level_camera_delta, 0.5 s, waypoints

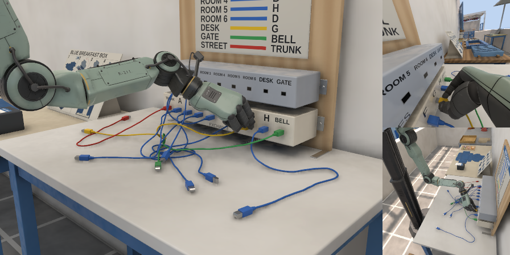R 139 287 1038, 51 74 43, 66 -3 -75, 1, tips 21 42 148, 21 70 150, 9 54 76, -14 52 68. Base. Camera 366, 0 27 96, 100 2 0

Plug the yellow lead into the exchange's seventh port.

R504501508500506500499t505538482i508461480m500500500r500499500 B500500500
